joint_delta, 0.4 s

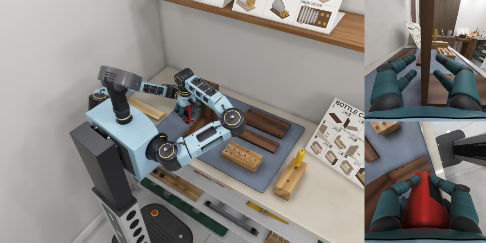R joints 106 31 -83 115 110 -97 -79, 354 -53 246, -2 1 -100, -97 25 2, 16, tips 21 -15 128, 19 17 129, -19 17 129, -19 -17 129. L joints 69 38 -101 68 16 55 145, 561 41 117, 14 -99 2, -99 -14 2, 37, tips 19 27 131, 19 -26 131, -19 -26 131, -19 26 131. Torso joints 716. Base. Camera -395 -849 1291, 47 53 -71, 69 -72 -8

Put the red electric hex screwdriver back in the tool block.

R501500501499501499500485t497528484i500456465m500456466r500543466 L500509499501499508501503t500501500i500498500m500498500r500502500 B500500500
